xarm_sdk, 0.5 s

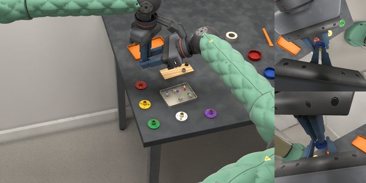R 840 -54 157, -33 83 -45, 93 37 0, 38. L 839 -53 183, 0 1 -100, -99 13 0, 10. Camera -11 -457 1019, 61 31 -73, 45 -89 0
right.set_servo_cartesian([840.3, -53.5, 157.1, -179.7, -63.2, 111.5])
right.set_gripper_position(297)
left.set_servo_cartesian([839.0, -52.6, 183.4, 179.9, 0.3, -97.6])
left.set_gripper_position(76)

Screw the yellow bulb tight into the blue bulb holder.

right.set_servo_cartesian([840.3, -53.8, 157.2, -179.7, -63.2, 111.5])
right.set_gripper_position(0)
left.set_servo_cartesian([839.0, -52.6, 181.7, 180.0, 0.0, -125.8])
left.set_gripper_position(60)
